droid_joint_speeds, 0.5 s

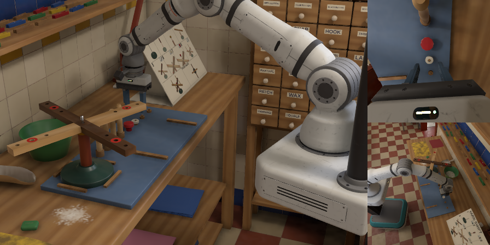R joints -1 59 67 0 54 74, 743 14 879, 0 0 -100, 96 30 0, 48. Torso joints 543. Base. Camera -372 1139 1539, 57 -71 -41, -78 -62 -1

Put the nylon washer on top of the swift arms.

[0.00, 0.09, -0.03, 0.00, -0.06, 0.00, 0.57, 0.000, 0.000, 0.000, 0.000]
